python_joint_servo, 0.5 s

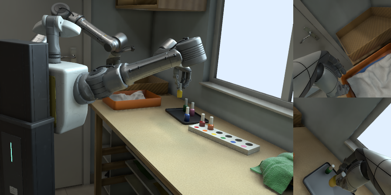R joints 112 89 -104 127 71 -72 87, 606 -365 167, 0 0 -100, 92 -39 0, 8, tips 16 38 134, 25 63 136, 6 62 135, -11 57 131. L joints 130 39 -105 112 108 -86 144, 571 37 167, -5 -9 -99, -54 -83 11, 28, tips 15 -28 134, 25 -72 135, 6 -73 136, -11 -73 131. Torso joints 526. Base. Camera -917 -1008 517, 85 47 -25, 50 -87 5
right.servo_j([1.948, 1.553, -1.807, 2.210, 1.247, -1.257, 1.511])
right.gripper.move(0.008)
right.move_thumb(0.016, 0.038, 0.134)
right.move_index(0.025, 0.063, 0.136)
right.move_middle(0.006, 0.062, 0.135)
right.move_ring(-0.011, 0.057, 0.131)
left.servo_j([2.270, 0.680, -1.828, 1.959, 1.878, -1.501, 2.516])
left.gripper.move(0.028)
left.move_thumb(0.015, -0.028, 0.134)
left.move_index(0.025, -0.072, 0.135)
left.move_middle(0.006, -0.073, 0.136)
left.move_ring(-0.011, -0.073, 0.131)
torso.move(0.526)
base.move(0.000, 0.000, 0.000)

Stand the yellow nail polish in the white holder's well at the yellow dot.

right.servo_j([1.940, 1.768, -1.785, 2.265, 1.271, -1.253, 1.340])
right.gripper.move(0.000)
right.move_thumb(0.016, 0.047, 0.132)
right.move_index(0.024, 0.056, 0.133)
right.move_middle(0.007, 0.060, 0.134)
left.servo_j([2.270, 0.680, -1.829, 1.959, 1.877, -1.501, 2.516])
left.move_index(0.025, -0.073, 0.135)
